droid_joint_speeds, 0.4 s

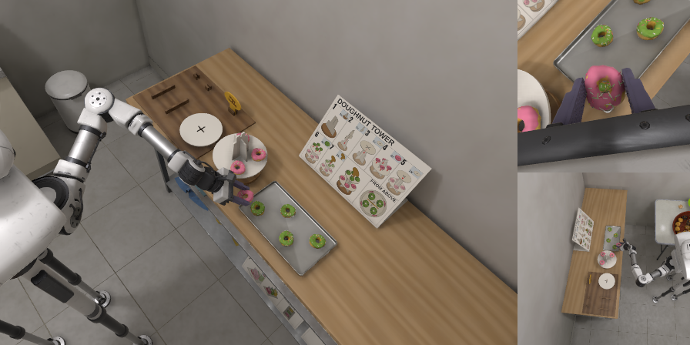R joints -32 107 93 124 121 46 -63, 697 -329 128, 50 -57 -65, -76 -65 -1, 47. Torso joints 609. Base. Camera 200 -716 1247, 45 31 -84, 63 -77 6

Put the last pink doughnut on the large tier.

[-0.72, 0.08, -0.06, 0.09, -0.78, -0.52, 1.14, 0.58, -0.003, 0.000, 0.000, 0.000]
